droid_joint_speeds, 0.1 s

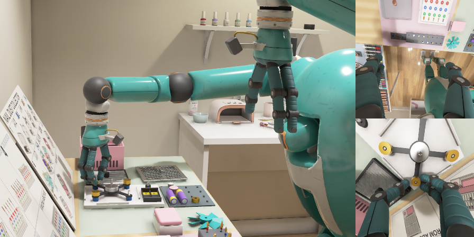R joints 92 44 -56 63 75 -95 -12, 630 -195 46, 0 -2 -100, 66 75 -1, 21, tips 0 -20 146, 12 18 147, -12 18 147. L joints 115 94 -56 114 -60 111 -35, 383 302 318, 0 0 -100, 0 -100 0, 126, tips 0 75 145, 12 -74 147, -12 -74 147. Torso joints 418. Base. Camera 746 1070 481, -25 -95 -21, -97 25 4

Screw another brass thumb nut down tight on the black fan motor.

[0.03, 0.01, -0.06, -0.04, 0.07, 0.05, -2.08, 0.84, 0.000, 0.000, 0.000, 0.000, 0.000, 0.000, 0.000, 0.000, 0.000, 0.00, 0.00, 0.00, 0.00, 0.00, 0.00, 0.00, 0.00, 0.000, 0.000, 0.000, 0.000, 0.000, 0.000, 0.000, 0.000, 0.000, 0.000, 0.000, 0.000, 0.00]
